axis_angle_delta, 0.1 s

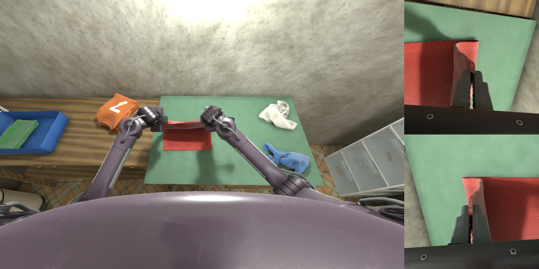R 567 -35 138, 50 0 -87, -87 -1 -50, 3. L 567 204 138, 50 1 -87, 87 1 50, 3. Base. Head 0 60. Camera 122 1 779, 50 0 -87, 0 -100 0

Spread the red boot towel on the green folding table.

right position: -1.6 0.0 -1.4; rotation: -0.01 1.00 0.00 3.6; gripper: 0.0
left position: -1.7 -0.2 -1.5; rotation: -0.01 1.00 0.00 3.6; gripper: 0.0
base: 0.0 0.0 0.0
head: 0.1 0.0
